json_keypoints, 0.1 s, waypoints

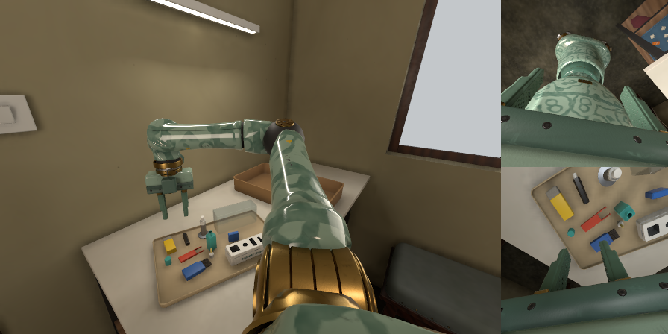R 438 -521 157, -3 6 -100, -91 -42 0, 43. L 325 36 236, -12 -1 -99, 0 -100 1, 110. Base. Head -81 21. Camera 157 -92 470, 15 -92 -36, -99 -16 0
{"right": {"points": [441.4, -528.1, 276.4, 466.3, -507.9, 156.5, 409.3, -534.4, 156.7]}, "left": {"points": [339.3, 36.6, 354.6, 324.7, -29.3, 236.0, 324.4, 100.7, 235.0]}, "base": [0.0, 0.0, 0.000], "head": [-1.407, 0.363]}

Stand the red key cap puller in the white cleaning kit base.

{"right": {"points": [437.8, -534.7, 261.9, 464.6, -514.1, 142.6, 404.3, -531.8, 142.5]}, "left": {"points": [338.2, 36.7, 354.5, 324.2, -29.3, 235.9, 323.9, 100.7, 234.8]}, "base": [0.0, 0.2, 0.001]}
